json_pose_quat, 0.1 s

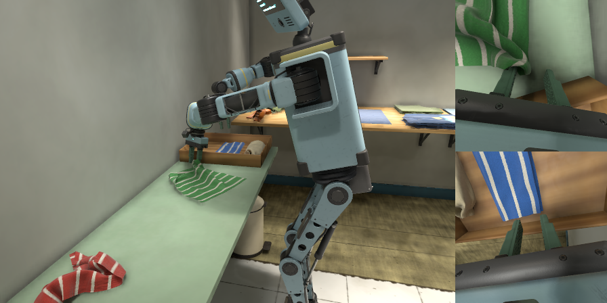R 467 -324 112, -14 6 -99, 99 -1 -14, 30. L 522 0 24, 10 18 -98, 86 -52 -1, 44. Base. Camera -32 1307 548, 27 -91 -32, -96 -28 -3
{"right": {"position": [0.467, -0.324, 0.112], "rotation": [0.068, -0.710, -0.700, 0.029], "gripper": 0.030}, "left": {"position": [0.522, 0.000, 0.024], "rotation": [0.057, -0.866, -0.489, -0.088], "gripper": 0.044}, "base": [0.000, 0.000, 0.000]}

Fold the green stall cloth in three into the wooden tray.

{"right": {"position": [0.465, -0.319, 0.118], "rotation": [0.058, -0.712, -0.699, 0.027], "gripper": 0.044}, "left": {"position": [0.521, 0.002, 0.040], "rotation": [0.050, -0.877, -0.471, -0.085]}}
